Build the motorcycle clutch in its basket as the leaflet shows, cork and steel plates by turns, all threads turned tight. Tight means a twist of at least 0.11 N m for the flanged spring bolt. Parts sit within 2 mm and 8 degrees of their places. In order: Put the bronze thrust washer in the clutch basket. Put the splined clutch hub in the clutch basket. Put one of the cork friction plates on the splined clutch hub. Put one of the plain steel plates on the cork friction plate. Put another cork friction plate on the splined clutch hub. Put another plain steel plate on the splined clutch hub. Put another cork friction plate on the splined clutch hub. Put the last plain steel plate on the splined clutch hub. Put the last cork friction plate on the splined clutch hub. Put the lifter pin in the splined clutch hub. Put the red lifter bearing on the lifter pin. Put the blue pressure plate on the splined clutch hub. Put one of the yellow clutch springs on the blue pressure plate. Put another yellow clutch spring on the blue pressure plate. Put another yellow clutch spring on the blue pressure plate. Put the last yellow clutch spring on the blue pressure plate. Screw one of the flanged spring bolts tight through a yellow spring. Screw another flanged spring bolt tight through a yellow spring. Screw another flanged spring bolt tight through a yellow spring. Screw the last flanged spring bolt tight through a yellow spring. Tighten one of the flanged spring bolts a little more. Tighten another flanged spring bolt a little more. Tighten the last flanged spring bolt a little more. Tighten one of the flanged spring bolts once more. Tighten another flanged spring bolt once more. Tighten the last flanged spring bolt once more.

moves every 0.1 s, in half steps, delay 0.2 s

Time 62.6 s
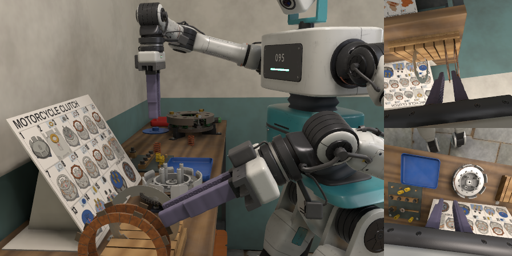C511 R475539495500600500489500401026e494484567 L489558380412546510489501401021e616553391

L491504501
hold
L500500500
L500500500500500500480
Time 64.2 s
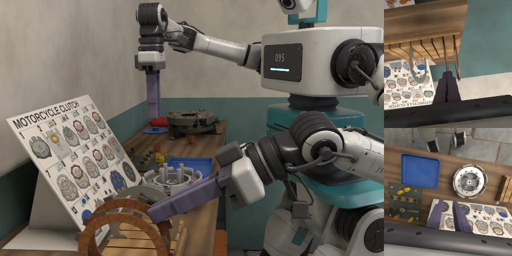C511 R475539495500600500489500401026e494484567 L485556380412546510489501401002e612552390

L499390502
L500406504502502501500
L501426509507502499500
L501454529523504492500
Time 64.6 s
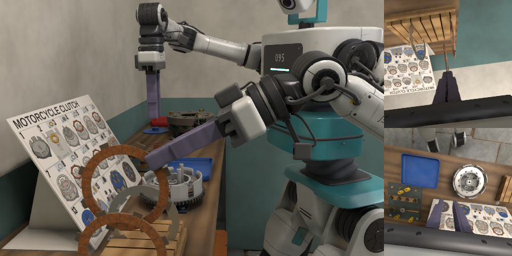C511 R475539495500600500489500401026e494484567 L485534380412547510489501401002e607542382

L502476553538506486500
L504496575549506481500
L506510591552506478500
L507522598547506480500
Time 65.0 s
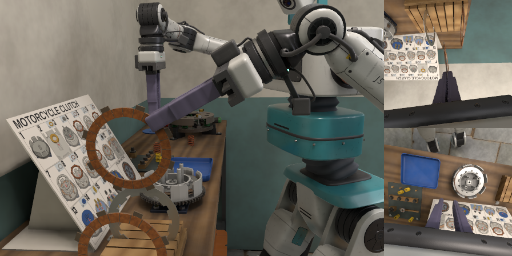C511 R475539495500600500489500401026e494484567 L485522387416550521487518403002e602534378

L509528599542506483500
L508532596539506484500
L506532591539506484500
L508536592539506484500
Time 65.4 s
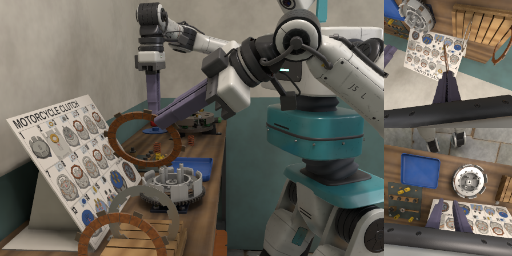C511 R475539495500600500489500401026e494484567 L487527408425551543489554416002e597538380

L509538594538506486500
L510542597539506484500
L509546599542506483500
L508554596547506480500
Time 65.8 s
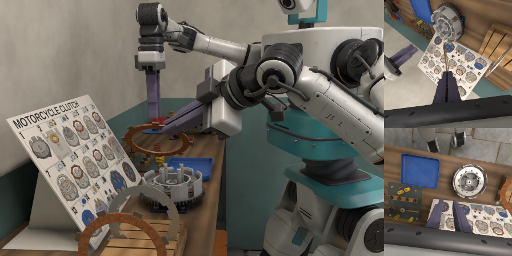C511 R475539495500600500489500401026e494484567 L489535429433544560494577436002e596547385

L507562589550508479500
L505564571542506483500
L504560554532504485500
L503546529519502491500
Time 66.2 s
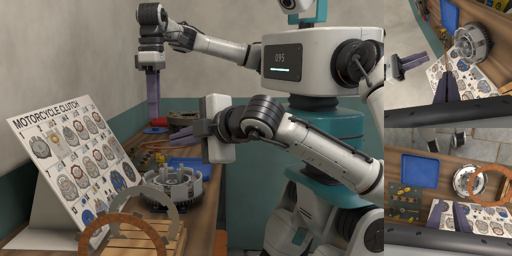C511 R475539495500600500489500401026e494484567 L490547450442529576505594468002e597560396

L501530509
L499516502
L500506500500500500500
hold
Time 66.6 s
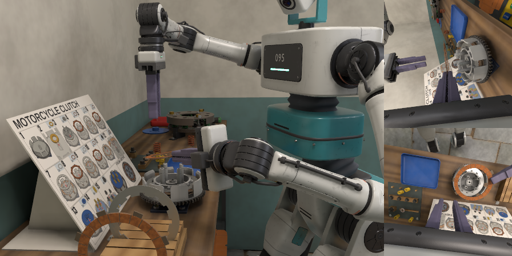C511 R475539495500600500489500401026e494484567 L491557458445520581511598483002e599566404

hold
L500514494500498500500
L502530490500494500500
L500540494
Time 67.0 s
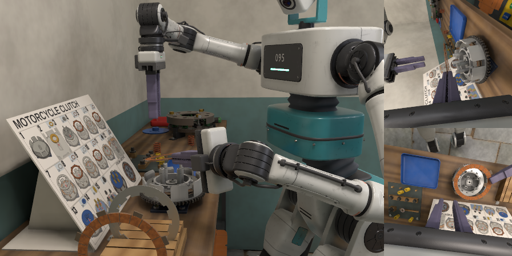C511 R475539495500600500489500401026e494484567 L491558458445520581511598483002e599567404

L499544497501496498500
L501536498
L501524498500500500511
L500510500
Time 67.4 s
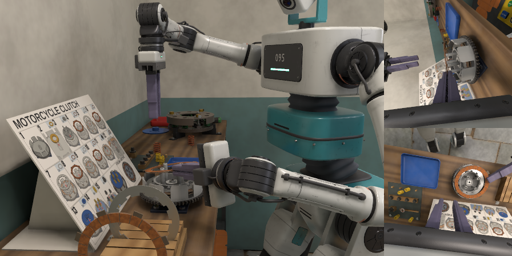C511 R475539495500600500489500401026e494484567 L491566457443520580512598484002e603569406

L499504502
hold
L500500500
hold
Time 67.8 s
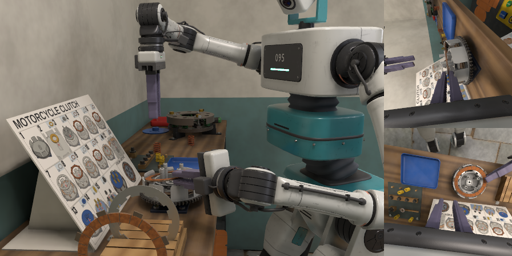C511 R475539495500600500489500401026e494484567 L491569457443520580512598484013e603569408

hold
L510498487
L520494472498500499500
L531488452496500500500
L539482438488500504507
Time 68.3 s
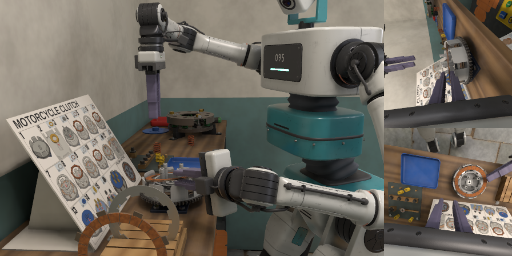C511 R475539495500600500489500401026e494484567 L492569455443520580512598484013e604569407

L533476429464502509500
L522472425441504512500
L515466417429504514500
L509462409427504515500
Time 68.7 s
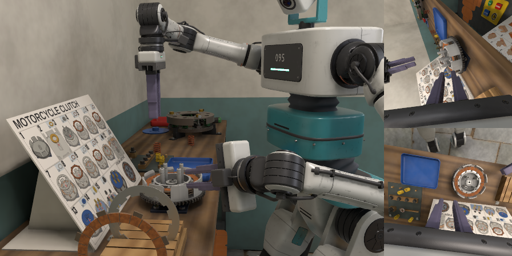C511 R475539495500600500489500401026e494484567 L500564440442533574507593464020e611563399

L503460404427504515500
L497460403427506515500
L490468414427504515500
L486480429429504516500e499454476
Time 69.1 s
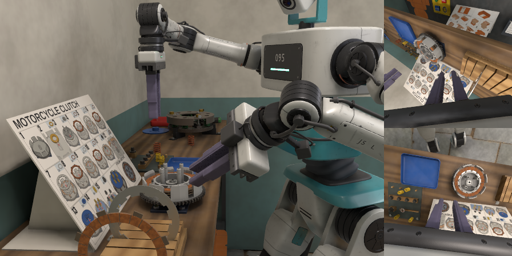C511 R475539495500600500489500401026e494484567 L501556420438562548496559420020e612546385

L478496448436504515500
L474508463445502512500
L475514481468500509500
L481516494490500504500
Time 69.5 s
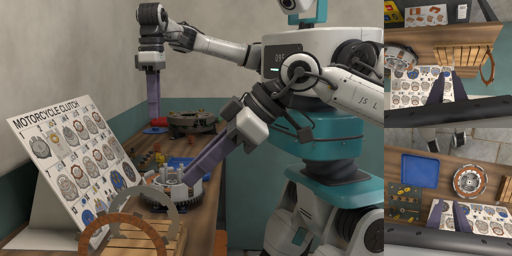C511 R475539495500600500489500401026e494484567 L497553405432571515489510401020e611534379

L487512499497500501500
hold
hold
hold
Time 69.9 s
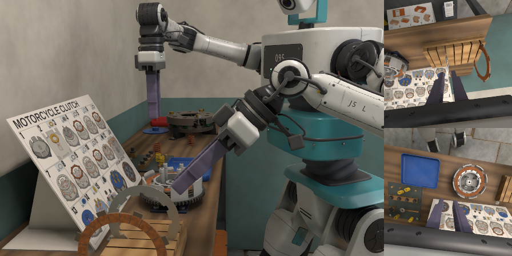C511 R475539495500600500489500401026e494484567 L494555404430571508489500401020e608535379

hold
L493508501
L484518502503502499500
L478522502
L478522502
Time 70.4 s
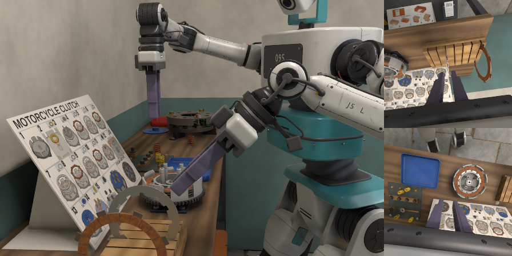C511 R475539495500600500489500401026e494484567 L493557404430571508488500401020e608536379

L481518503
L486514503
L494508500
hold
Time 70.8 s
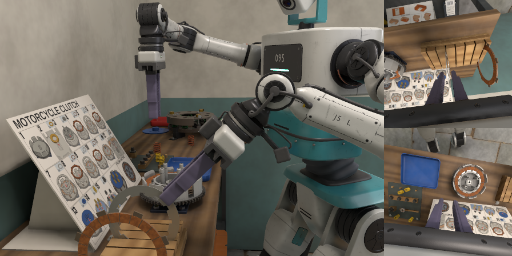C511 R475539495500600500489500401026e494484567 L488561405430571509488501401020e604540381

L500500500
L500500500500500500480
L500500500
hold
hold
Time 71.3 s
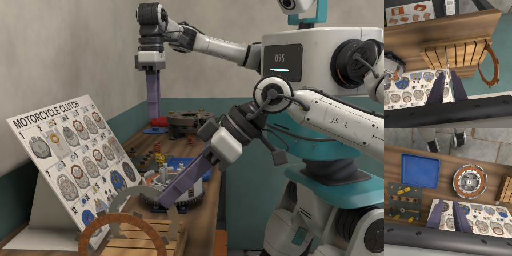C511 R475539495500600500489500401026e494484567 L488562405430571509488501401020e603540381

hold
hold
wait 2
L500482500
L500460500
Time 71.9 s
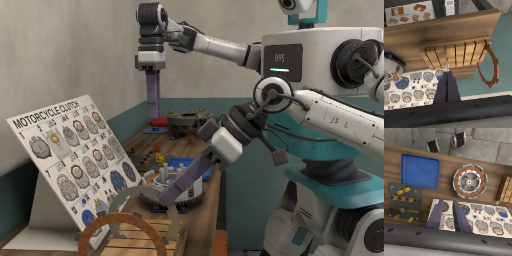C511 R475539495500600500489500401026e494484567 L488562404430571509488501401002e603540381

L499434502
L500420504506500500500
L503428519523498497500
L504448536542498493500
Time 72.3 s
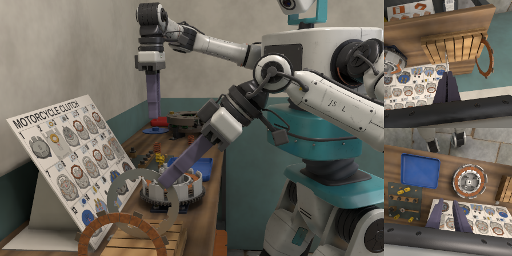C511 R475539495500600500489500401026e494484567 L488551405430571510488501401002e600538380

L508468564558496489500
L512484587568494487500
L512498596565494488500
L513506599560496490500
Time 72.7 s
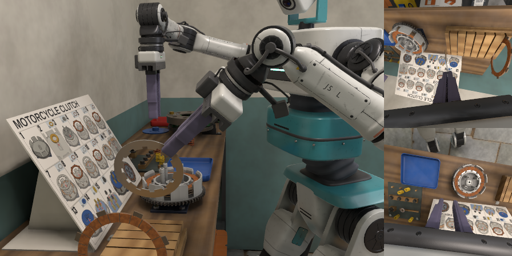C511 R475539495500600500489500401026e494484567 L489541416435568533492537408002e594537380

L515512599558496491500
L517516600558496489500
L516526602563496489500e527576561
L515536599565496488500e537584578
